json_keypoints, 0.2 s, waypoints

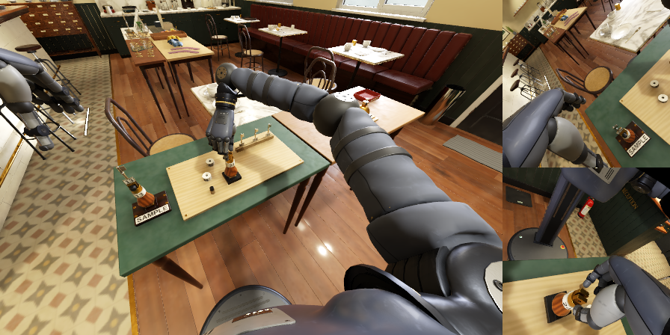R 537 -75 960, 0 1 -100, -87 49 1, 20, tips 15 23 124, 15 71 126, 6 43 75, -10 40 66, -22 39 60. L 468 217 1174, 0 0 -100, -100 0 0, 96, tips 15 12 123, 21 -106 124, 4 -106 125, -13 -107 122, -28 -104 102. Base. Camera 126 -24 1336, 64 -20 -74, -30 -95 0
{"right": {"points": [537.8, -75.4, 1079.9, 554.6, -84.3, 959.8, 520.1, -64.8, 960.1], "thumb": [15.2, 22.6, 124.5], "index": [15.4, 71.1, 125.6], "middle": [6.0, 43.4, 74.5], "ring": [-9.8, 40.5, 66.5], "little": [-21.7, 38.7, 60.1]}, "left": {"points": [468.3, 216.8, 1293.6, 410.2, 216.9, 1173.6, 526.2, 216.9, 1173.5], "thumb": [15.1, 12.0, 123.1], "index": [21.1, -105.7, 124.2], "middle": [4.0, -106.2, 125.3], "ring": [-12.5, -106.9, 121.5], "little": [-28.1, -104.4, 102.2]}, "base": [0.0, 0.0, 0.000]}

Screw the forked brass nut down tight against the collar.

{"right": {"points": [538.0, -75.3, 1077.8, 551.5, -82.1, 957.7, 523.5, -66.8, 957.9], "thumb": [15.2, 28.6, 124.5], "index": [15.4, 66.1, 125.6], "middle": [5.9, 43.4, 74.6], "ring": [-9.9, 40.5, 66.7], "little": [-21.4, 38.8, 60.3]}, "left": {"points": [468.1, 216.9, 1293.6, 410.1, 217.0, 1173.6, 526.1, 217.0, 1173.6]}}
